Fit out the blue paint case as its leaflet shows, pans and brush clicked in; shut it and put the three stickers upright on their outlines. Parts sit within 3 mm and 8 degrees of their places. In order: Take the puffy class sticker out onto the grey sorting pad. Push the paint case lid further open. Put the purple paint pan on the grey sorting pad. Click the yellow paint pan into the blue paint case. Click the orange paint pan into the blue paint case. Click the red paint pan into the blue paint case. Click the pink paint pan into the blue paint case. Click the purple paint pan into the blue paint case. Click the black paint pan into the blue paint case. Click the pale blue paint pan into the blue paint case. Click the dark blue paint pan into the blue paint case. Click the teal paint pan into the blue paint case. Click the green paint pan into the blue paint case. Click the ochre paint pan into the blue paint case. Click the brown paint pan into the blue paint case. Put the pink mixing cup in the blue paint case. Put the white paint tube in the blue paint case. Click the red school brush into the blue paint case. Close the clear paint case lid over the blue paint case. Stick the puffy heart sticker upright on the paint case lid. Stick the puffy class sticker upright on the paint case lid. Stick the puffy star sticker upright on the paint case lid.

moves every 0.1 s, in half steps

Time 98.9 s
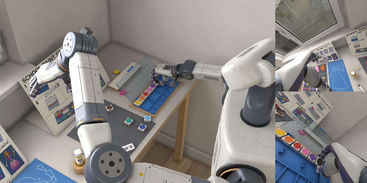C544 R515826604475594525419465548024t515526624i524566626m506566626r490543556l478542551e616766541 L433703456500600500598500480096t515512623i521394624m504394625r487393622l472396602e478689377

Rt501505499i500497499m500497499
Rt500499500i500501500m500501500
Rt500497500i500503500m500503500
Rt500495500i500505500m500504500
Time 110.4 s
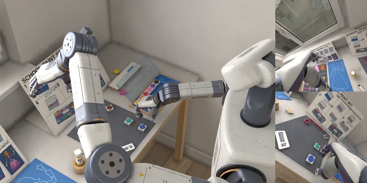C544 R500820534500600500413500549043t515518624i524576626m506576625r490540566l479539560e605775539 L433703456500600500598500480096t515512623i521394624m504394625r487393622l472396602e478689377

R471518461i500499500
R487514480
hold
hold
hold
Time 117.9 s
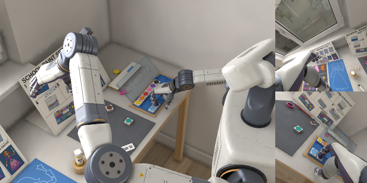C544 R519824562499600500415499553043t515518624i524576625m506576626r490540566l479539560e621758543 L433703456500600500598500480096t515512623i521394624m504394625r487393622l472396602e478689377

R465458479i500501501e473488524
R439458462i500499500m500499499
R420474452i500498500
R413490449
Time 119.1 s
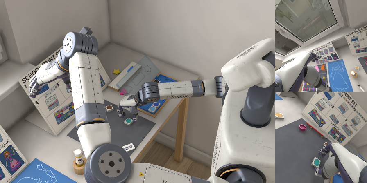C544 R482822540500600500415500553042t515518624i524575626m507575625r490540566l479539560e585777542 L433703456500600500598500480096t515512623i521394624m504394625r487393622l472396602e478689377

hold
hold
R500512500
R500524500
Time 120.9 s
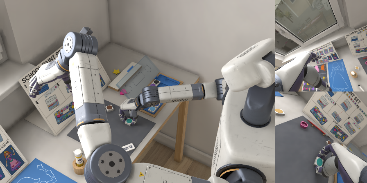C544 R482828540500600500415500553027t515524625i524566626m507566626r490540566l479539560e586779540 L433703456500600500598500480096t515512623i521394624m504394625r487393622l472396602e478689377

Rt501517495i499493497m499494497r500500497l501500497
Rt502521494i498490497m499491497
R502490502m500491497r500500497l501501497
R505474505i498489497r500500497l501501497
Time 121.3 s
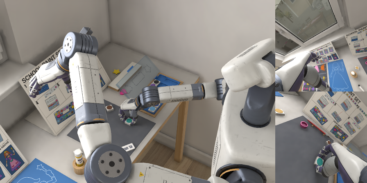C544 R482827540500600500415500553025t515526624i523566625m506566625r490540563l479539557e586779540 L433703456500600500598500480096t515512623i521394624m504394625r487393622l472396602e478689377

R521466520502500502500r500500497
R546470541507498503500i499489497r500500497l500500498
R566480559507498503500
R579488571507500505500r500501497l500500498
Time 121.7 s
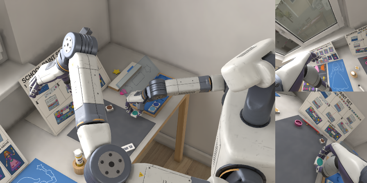C544 R491821548499600503415497552025t515526624i524565625m506566625r490540560l479540554e595771545 L433703456500600500598500480096t515512623i521394624m504394625r487393622l472396602e478689377

R582494574509500504500
R582496574509500504500
R579498571509500502500r499501499l500501499
R576500567509500502500
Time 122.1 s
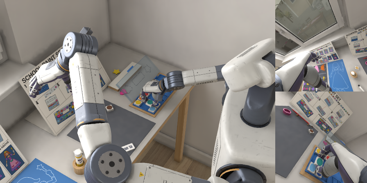C544 R508820563495599510415491552025t515526624i524565625m506566625r490541557l479540552e613757549 L433703456500600500598500480096t515512623i521394624m504394625r487393622l472396602e478689377

R564508558509500502500
R543520540r500501499l500501499
R523520522
R510510508502500500500
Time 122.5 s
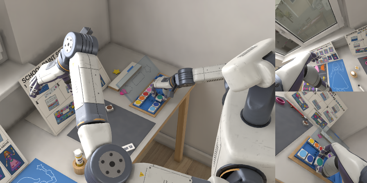C544 R518823573494599513415488552025t515526624i524565625m506566625r490542556l478542551e621754546 L433703456500600500598500480096t515512623i521394624m504394625r487393622l472396602e478689377

hold
hold
R498508498500506500500
R497516497498508500500
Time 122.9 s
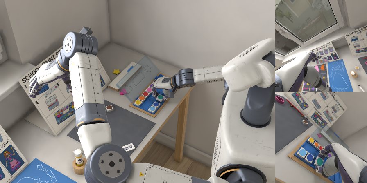C544 R518824573494599514416488553025t515526624i524565625m506566625r490542556l478542551e621756545 L433703456500600500598500480096t515512623i521394624m504394625r487393622l472396602e478689377

R497516497498506502500e495514495
R500514498e498506498
R500508500500500500500e498504498
R500504500
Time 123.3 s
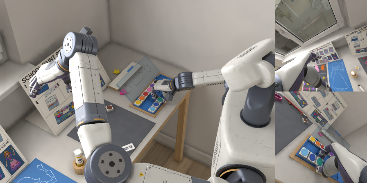C544 R518827572494599514417488555025t515526624i524565625m506566625r490542556l478542551e620758544 L433703456500600500598500480096t515512623i521394624m504394625r487393622l472396602e478689377

R502502498
R501502496
hold
hold
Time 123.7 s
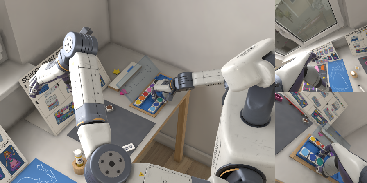C544 R518827572494599514417488555024t514526624i524565625m506566625r490542556l478542551e620758544 L433703456500600500598500480096t515512623i521394624m504394625r487393622l472396602e478689377

hold
Rt501510498i499495499m500495499
Rt500499500i500499500m500499500
Rt500498500i500502500m500502500
Rt500496500i500504500m500504500
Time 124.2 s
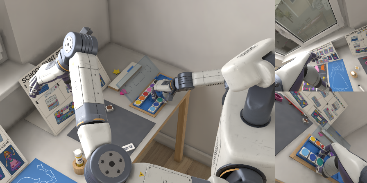C544 R518827572494599514417488555028t514524624i524567626m507568626r490542556l478542551e620758544 L433703456500600500598500480096t515512623i521394624m504394625r487393622l472396602e478689377

Rt501493500i500509500m500508500r500499502l500499501
Rr500497503l501497503
Rt501497500r500499506l501498505
Rr500500504l500499503
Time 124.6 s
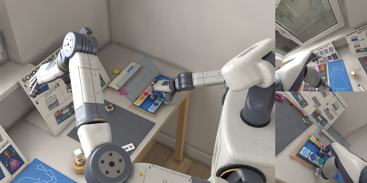C544 R518827572494599513417488555042t515518624i524575626m507575626r490540560l479539554e620758544 L433703456500600500598500480096t515512623i521394624m504394625r487393622l472396602e478689377

R502494500496498499500r500499503l500500502
R504484499489496494500r500500502l500501503
R516480497484494491500r500500502
R530488489482494492500r500500502l500500502
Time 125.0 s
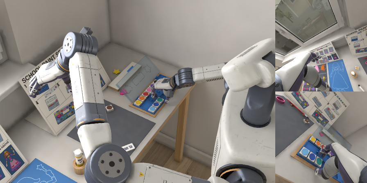C544 R520825571497600506416494553042t515518624i524576626m507576626r490540563l478540558e620751548 L433703456500600500598500480096t515512623i521394624m504394625r487393622l472396602e478689377

R532500487487496495500r500500502l500500501
R517512492493498497500r500500502
R503520497l501500501
R502524500
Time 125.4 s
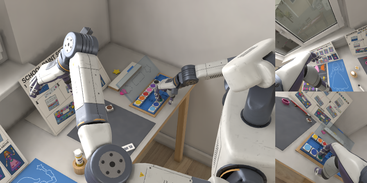C544 R523825569499600501414499552041t515518624i524575625m506574625r490540566l478540559e622747549 L434702455500600500598500480096t515512623i521394624m504394625r487393622l472396602e478689377

R504526499i500501500
hold
R506524499
Rm500503501
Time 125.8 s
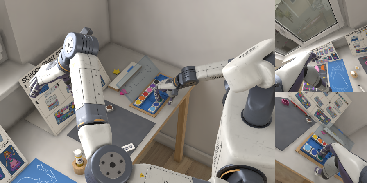C544 R523825569497600501415497552040t515518624i523574625m506574624r490540566l479540559e622748548 L434702455500600500598500480096t515512623i521394624m504394625r487393622l472396602e478689377

hold
R506508499i501503501
R505480497m501504502
R489462480497502495500e502502498
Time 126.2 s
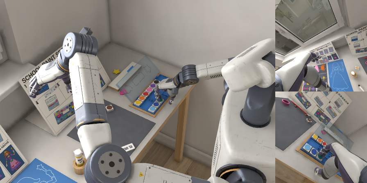C544 R524823569499600500415499552043t515518624i524577626m506577626r490540566l479540559e623747548 L433703456500600500598500480096t515512623i521394624m504394625r487393622l472396602e478689377

R467456450500506498500i500499500m500499500e489528494
R453468424500510500500
R446486413500512498500
R442498410500512498500
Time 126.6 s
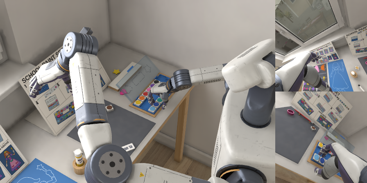C544 R514817552500600500419500558042t515518624i524576626m506576626r490540566l479540559e618755548 L433702455500600500598500480096t515512623i521394624m504394625r487393622l472396602e478689377

R439502409500512500500
R441502408500512500500
R443500408500510500500
R440500405500510500500
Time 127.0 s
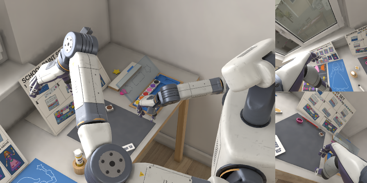C544 R501818533500600500424500565042t515518624i524576626m506576626r490540566l479540559e602771543 L433702456500600500598500480096t515512623i521394624m504394625r487393622l472396602e478689377

R441500406500512500500
R441500406500512500500
R443500408500510500500
R443500408500510500500
